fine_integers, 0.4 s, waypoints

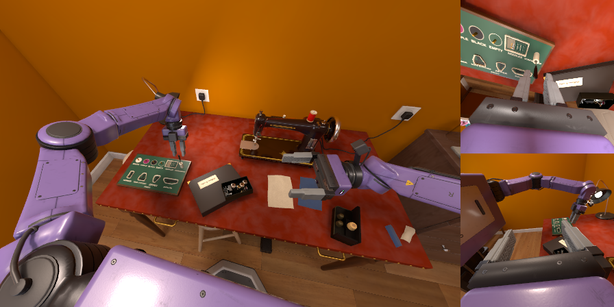R 382 -72 332, -22 97 -7, 98 22 1, 94. L 524 367 116, -34 -9 -94, 26 -97 0, 29. Base. Camera 124 20 694, 61 16 -78, 26 -97 0
38221,-7175,33205,-10891,-13642,-10233,9400,52385,36652,11585,30212,3976,-5498,2926,0,0,0

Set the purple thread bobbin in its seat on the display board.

38193,-7182,33213,-10895,-13651,-10240,9400,51010,26874,13744,31130,964,674,2926,11,0,1
